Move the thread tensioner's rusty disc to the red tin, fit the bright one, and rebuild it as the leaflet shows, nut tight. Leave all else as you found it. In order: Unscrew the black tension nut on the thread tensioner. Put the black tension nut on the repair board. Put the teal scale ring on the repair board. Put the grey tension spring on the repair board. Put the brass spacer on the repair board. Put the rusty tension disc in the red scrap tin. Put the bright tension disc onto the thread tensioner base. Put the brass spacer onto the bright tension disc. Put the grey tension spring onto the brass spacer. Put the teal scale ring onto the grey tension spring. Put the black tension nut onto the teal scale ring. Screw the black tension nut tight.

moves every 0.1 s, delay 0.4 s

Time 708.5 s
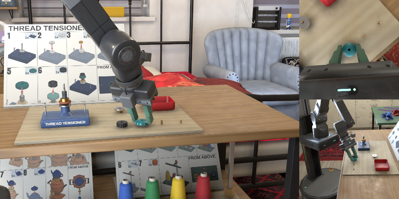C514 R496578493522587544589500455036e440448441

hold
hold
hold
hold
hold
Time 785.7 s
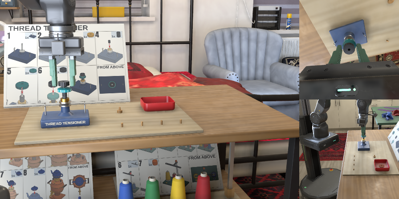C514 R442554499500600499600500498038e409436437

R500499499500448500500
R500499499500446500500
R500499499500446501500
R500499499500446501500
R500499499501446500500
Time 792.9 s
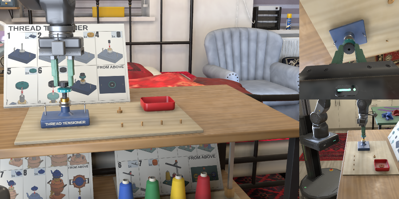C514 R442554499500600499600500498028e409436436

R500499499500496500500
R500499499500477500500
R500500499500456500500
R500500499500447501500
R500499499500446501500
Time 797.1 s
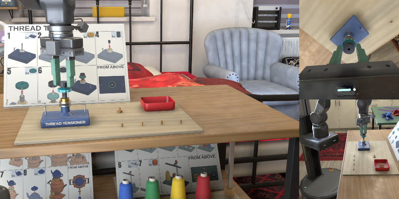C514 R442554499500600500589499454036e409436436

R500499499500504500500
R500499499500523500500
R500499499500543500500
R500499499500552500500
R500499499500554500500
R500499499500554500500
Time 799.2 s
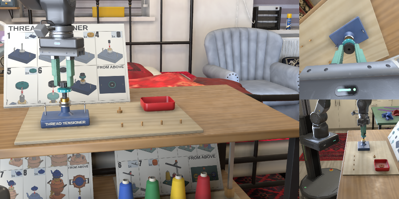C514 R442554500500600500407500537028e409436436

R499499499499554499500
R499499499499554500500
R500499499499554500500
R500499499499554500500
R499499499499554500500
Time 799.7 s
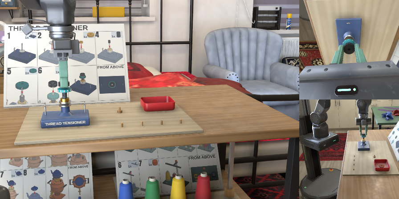C514 R442554500500600500485500599028e409436436

R499499499499554500500
R499499499499554500500
R499499499499551500500
R500499499500532500500
hold
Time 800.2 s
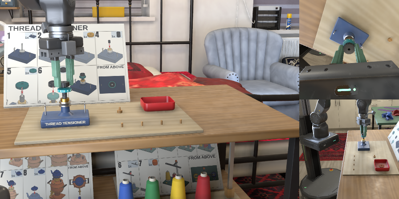C514 R442554499501600500578500563028e409436436

hold
hold
R499499499500500500510
R499499499500500500508
hold
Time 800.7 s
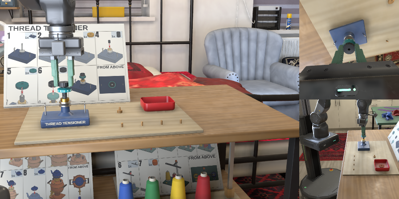C514 R442554499501600499600499499028e409436437

hold
hold
hold
R500500499500488500500
R500500499500466501500
R500499499500450501500
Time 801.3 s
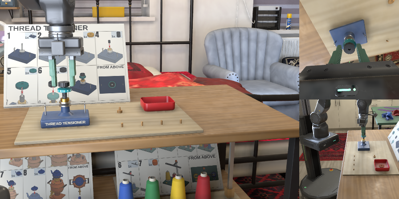C514 R442554499500600499600500499036e409436437

R500499499500446500500
R500499499501446500500
R500500499501446500500
R500499499500446500500
R500499499500446500500
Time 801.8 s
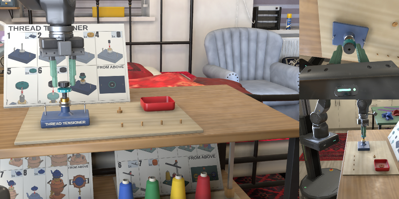C514 R442554499500600499586500551036e409436437

R500499499500446501500
R500500499500446501500
R499500500500446500500
R499499499500446500500
R500499499500446500500
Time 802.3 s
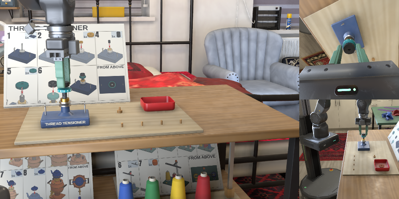C514 R442554499500600500499500600036e409436436

R500499499500446500500
R500500499500446500500
R500499499500446500500
R500499499500446500500
R499499499500445501500
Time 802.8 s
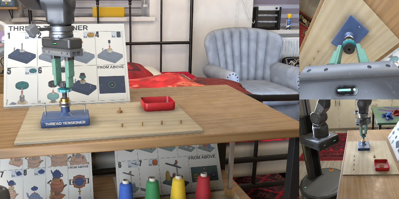C514 R442554499500600500414500550036e409436437

R499500499500445501500
R500500499501446500500
R500499499501446500500
R500499499500446500500
R500499499500446500500
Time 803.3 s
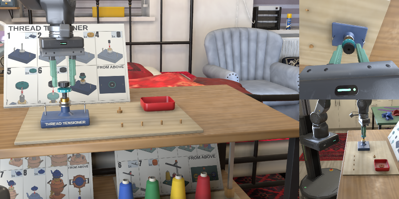C514 R442554499499600499413499450036e409436437

R500499499500446500500
R500499499501446500500
R500500499501446501500
R500500499500446500500
R500499499500446500500
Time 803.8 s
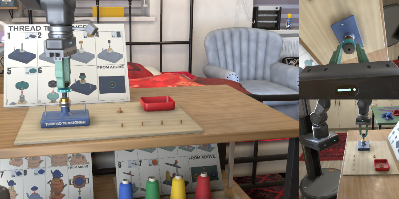C514 R442554499500600499499499400036e409436437

R499499499500458500500
R500499499500480500500
hold
hold
R500500499500501500464
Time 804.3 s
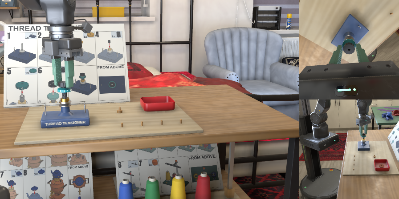C514 R442554499500600499584499446036e409436437

hold
hold
hold
R500499499
hold
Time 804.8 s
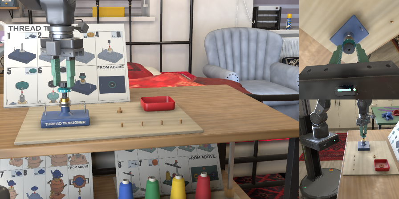C514 R442554499500600499589499454036e409436437

R500499499500512500500
R500499499500534500500
R500499499500549500500
R500499499500554500500
R500499499500554499500
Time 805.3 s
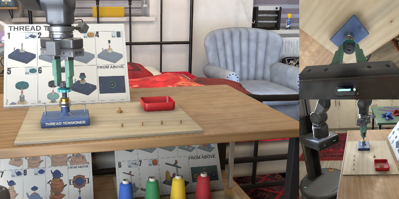C514 R442554499500600499588499452028e409436437

R500499499500554499500
R500499499500554499500
R500499499500554499500
R500499499499554499500
R500499499499554499500
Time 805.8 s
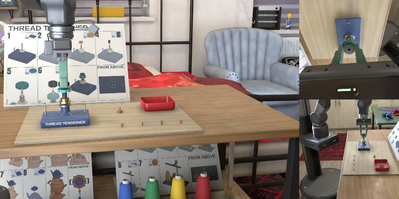C514 R442554499499600499513499401028e409436437

R500499499500554500500
R500499499500554500500
R500499499500555500500
R500499499500555500500
R500499499500554500500
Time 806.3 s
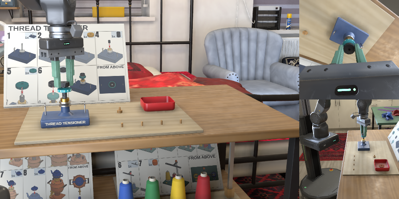C514 R442554500500600500421500439028e409436437

R500499499500554500500
R500499499499554500500
R500499499499554500500
R500499499499554500500
R500499499499554499500
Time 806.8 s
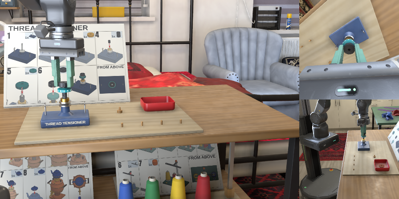C514 R442554499500600500407500537028e409436437

R500499499499554499500
R500499499499554500500
R500499499499555500500
R500499499499555500500
R500499499499554500500
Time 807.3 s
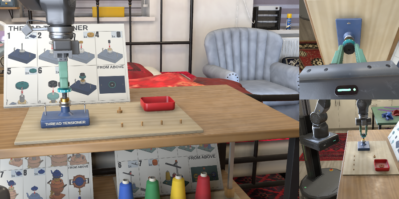C514 R442554499500600500485500599028e409436437

R500499499499554500500
R500499499499554500500
R500499499499554500500
R500499499499542500500
R500499499499520500500
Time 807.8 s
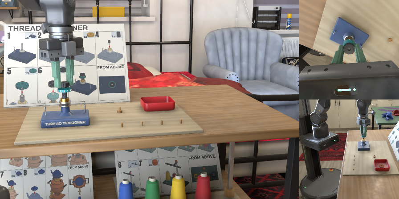C514 R442554499500600500578500563028e409436437

hold
hold
R500499499500500500510
R500499499500500500508
hold
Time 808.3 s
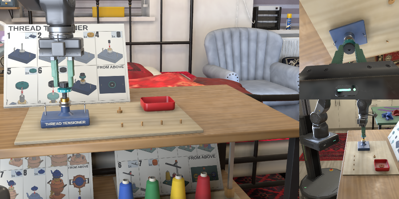C514 R442554499500600499600500499028e409436437

hold
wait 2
R500499499500496500500
R500499499500477500500
R499500499500456501500
R499500499500447501500
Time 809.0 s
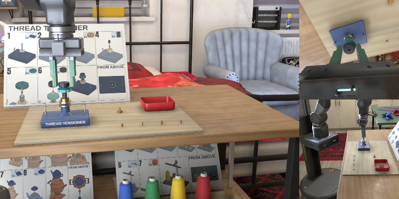C514 R442554499500600499600500499036e409436437

R500499499500446500500
R500499499500446500500
R500499499500446500500
R500499499501446501500
R500499499500446501500
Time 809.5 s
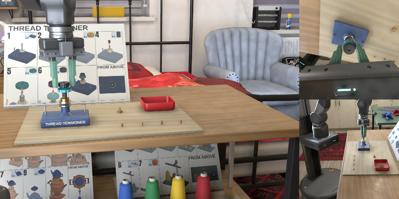C514 R442554499500600499580500560036e409436437

R500500499500446500500
R499500499500446500500
R499499499500446500500
R500499499500446500500
R500499499500446501500
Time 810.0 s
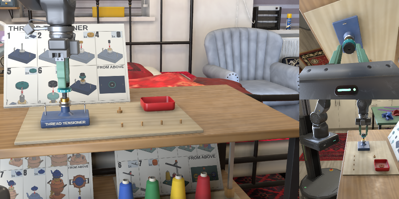C514 R442554499500600499489501599036e409436437

R500499499500446501500
R500500499501446500500
R500500499501446500500
R499499499500446500500
R500499499500446500500
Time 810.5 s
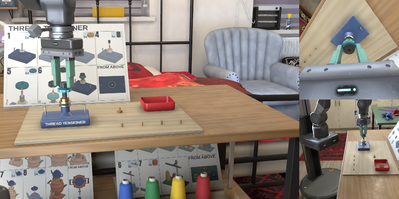C514 R442554499500600499409500541036e409436437

R500499499500446500500
R500499499500446500500
R499499499500446500500
R499500499500446500500
R500500499500446500500
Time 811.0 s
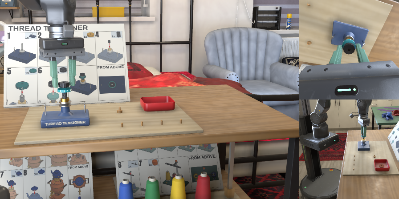C514 R442554499500600500419499442036e409436437

R500499499501446501500
R500499499501446501500
R500499499500446500500
R500499499500445500500
R500499499501449500500
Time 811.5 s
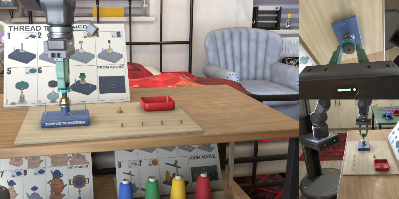C514 R442554499500600499509499400036e409436437

R500500499501469500500
R499500499500490500500
hold
R500499499500500500464
hold
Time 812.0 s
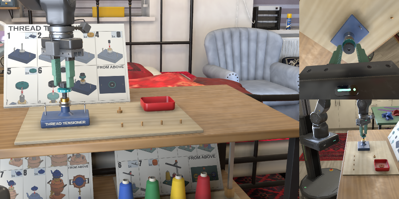C514 R442554499500600499587500451036e409436437

hold
hold
R500499499500504500500
R500499499500522500500
R500499499500541500500
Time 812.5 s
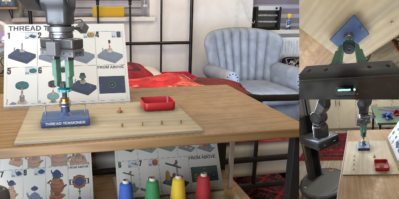C514 R442554499500600499589500454028e409436437

R500499499500549500500
R500499499500550500500
R500499499500550500500
R500499499500551499500
R500499499500551499500
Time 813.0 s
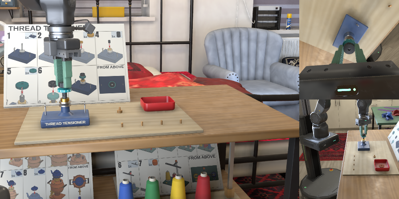C514 R442554499500600499562499422028e409436437

R500499499500551500500
R500499498499550500500
R500499498499550500500
R500499498499551500500
R500499498499551500500
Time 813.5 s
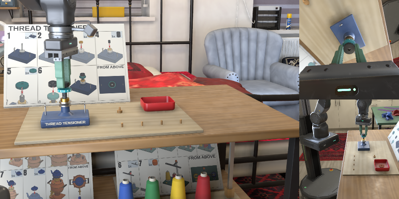C514 R442554500499600500471500404028e409436437

R500499498499551500500
R500499498499551500500
R500499498499550500500
R499499498499550500500
R499499498499551501500
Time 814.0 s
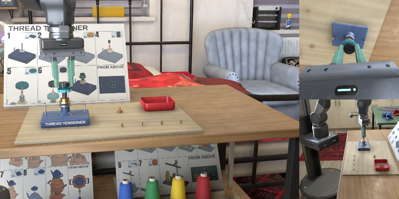C514 R442554500500600501404500470028e409436437

R499499499499551501500
R499499499500551501500
R499499499500551500500
R499499499500550500500
R499499499500550500500
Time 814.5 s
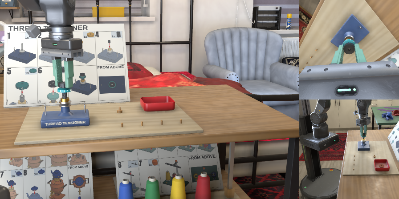C514 R442554500501600500422500562028e409436436

R499499499500551500500
R500499499500550500500
R500499499500542500500
R500499499500535500500
R499499499500532500500
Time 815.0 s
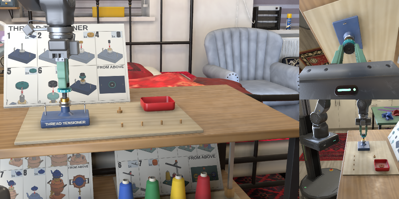C514 R442555499500600500507500600028e409436437

R499499499500529500500
R500499499500518500500
hold
hold
R500499499500514500500
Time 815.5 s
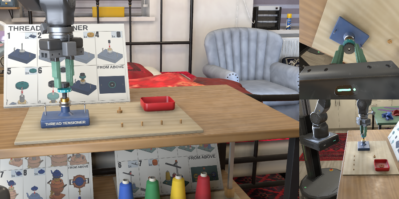C514 R442555499500600500572500570028e409436437

R500499499500527500500
R500499499500532500500
R500499499500530500500
R500499499500519500500
hold
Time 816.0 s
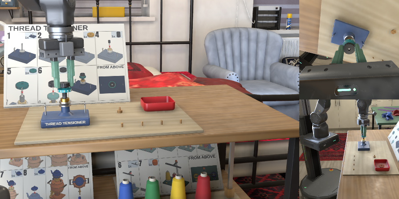C514 R442555499500600500586500551028e409436437

hold
hold
hold
R500499499500502500518
hold
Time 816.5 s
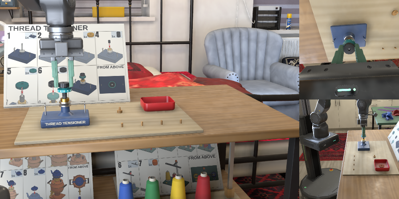C514 R442555499500600500598500520028e409436437

hold
hold
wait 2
R500494499
R500485499
R499478498502500500500
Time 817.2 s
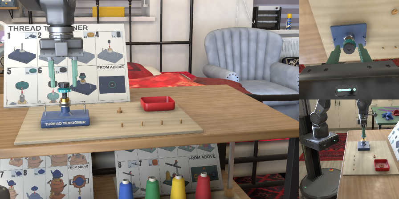C514 R442554499500600500598500519046e409436437

R498477496505500501500
R496476494509500502500
R494476491513500503500
R492477487515500503500
R492478483515500503500
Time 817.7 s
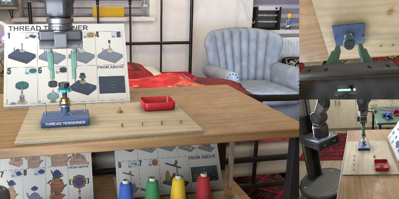C514 R442548499500600502598500519046e408434433

R492480484516500503500
R493482488516500503500
R495486492513500503500
R497490496510500502500
R499495499506500501500
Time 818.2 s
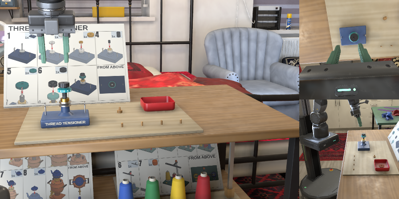C514 R438535493495596527598500519046e403428412

R499498500
hold
hold
hold
hold
